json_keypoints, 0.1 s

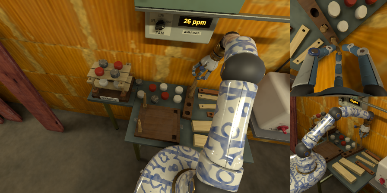R 646 45 964, 0 26 -96, 87 47 13, 18, tips 0 -17 146, 16 9 146, -15 8 147. Base. Head 18 55. Camera 9 173 1556, 55 17 -82, 30 -95 0
{"arm": {"points": [646.3, 13.4, 1080.2, 629.4, 35.8, 961.9, 662.9, 54.0, 966.9], "thumb": [0.0, -16.8, 146.5], "index": [15.8, 9.2, 146.3], "middle": [-14.5, 8.0, 146.9]}, "base": [0.0, 0.0, 0.000], "head": [0.308, 0.960]}

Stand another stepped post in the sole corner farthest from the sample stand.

{"arm": {"points": [645.4, 13.5, 1076.0, 633.0, 38.0, 958.3, 658.3, 51.9, 962.1], "thumb": [0.0, -11.8, 146.4], "index": [11.8, 7.2, 146.3], "middle": [-9.5, 5.0, 146.9]}}
